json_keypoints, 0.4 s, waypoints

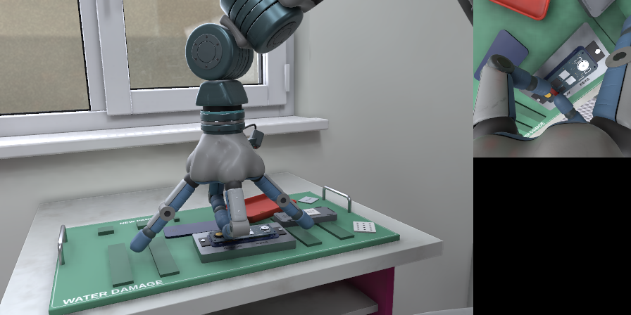R 400 246 19, 0 0 -100, -99 -17 0, 14, tips 0 -16 128, 123 0 139, 0 17 128, -123 0 140. Camera -116 274 246, 98 -9 -20, -10 -99 -3
{"arm": {"points": [400.9, 245.0, 138.5, 417.3, 248.4, 18.5, 383.6, 242.8, 18.6], "thumb": [0.0, -16.0, 127.9], "index": [122.9, 0.0, 139.2], "middle": [0.0, 17.2, 128.2], "ring": [-122.5, 0.0, 139.6]}}

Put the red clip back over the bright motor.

{"arm": {"points": [401.9, 242.3, 164.2, 417.2, 245.5, 44.2, 385.6, 240.2, 44.3], "thumb": [0.0, -14.3, 127.8], "index": [123.4, 0.0, 138.7], "middle": [0.0, 15.9, 127.1], "ring": [-122.8, 0.0, 139.4]}}
